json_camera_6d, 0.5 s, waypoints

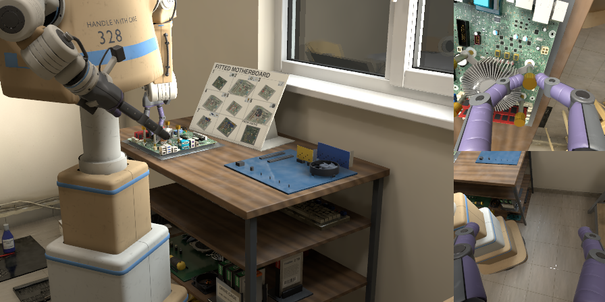R -168 -54 1112, 48 44 76, 71 32 -63, 126, tips 0 -74 146, 0 74 147. L -265 -75 2146, 1 95 30, -62 24 -75, 12, tips 0 15 145, 0 -13 146. Base. Camera 651, -1 -95 -30
{"right": {"position": [-0.168, -0.054, 1.112], "rotation": [0.516, -0.842, 0.155, 0.707, 0.316, -0.633], "gripper": 0.126, "thumb": [0.000, -0.074, 0.146], "index": [0.000, 0.074, 0.147]}, "left": {"position": [-0.265, -0.075, 2.146], "rotation": [0.785, 0.183, -0.591, -0.619, 0.242, -0.747], "gripper": 0.012, "thumb": [0.000, 0.015, 0.145], "index": [0.000, -0.013, 0.146]}, "base": [0.000, 0.000, 0.000]}

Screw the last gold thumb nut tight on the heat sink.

{"right": {"position": [-0.168, -0.054, 1.112], "rotation": [0.517, -0.842, 0.154, 0.707, 0.318, -0.632], "gripper": 0.126, "thumb": [0.000, -0.074, 0.146], "index": [0.000, 0.074, 0.147]}, "left": {"position": [-0.265, -0.075, 2.145], "rotation": [-0.201, 0.299, -0.933, -0.980, -0.053, 0.194], "gripper": 0.000, "thumb": [0.000, 0.002, 0.140], "index": [0.000, 0.006, 0.136]}, "base": [0.000, 0.000, 0.000]}
